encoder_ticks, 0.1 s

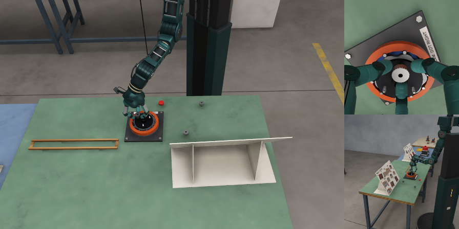R joints -26 11 82 -24 -61 -141, 473 148 877, -1 -1 -100, -99 13 1, 32, tips 0 -24 152, 21 12 152, -21 12 152. Torso joints 825. Base. Camera 850 899 1859, -39 -50 -77, -76 64 -4
1751,2175,2976,1773,1355,447,32,0,-24,152,21,12,152,-21,12,152,825,0,0,2048

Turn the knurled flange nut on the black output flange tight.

1781,2152,3004,1899,1424,234,32,0,-25,153,21,12,152,-20,11,152,825,0,0,2048
